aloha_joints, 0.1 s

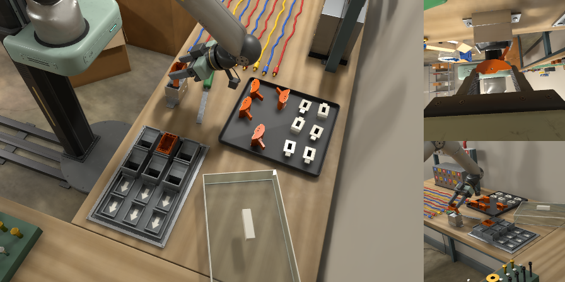R joints 14 53 18 87 -10 99 9, 440 -22 116, -84 0 -55, -1 -100 0, 61. Torso joints 575. Base. Camera 774 -690 814, -19 54 -82, 94 35 2
[0.243, 0.923, 0.306, 1.520, -0.175, 1.733, 0.154, 0.55, 0.575, 0.000, 0.000, 0.000]

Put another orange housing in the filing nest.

[0.256, 0.945, 0.319, 1.545, -0.190, 1.693, 0.167, 0.52, 0.574, 0.000, 0.000, 0.000]
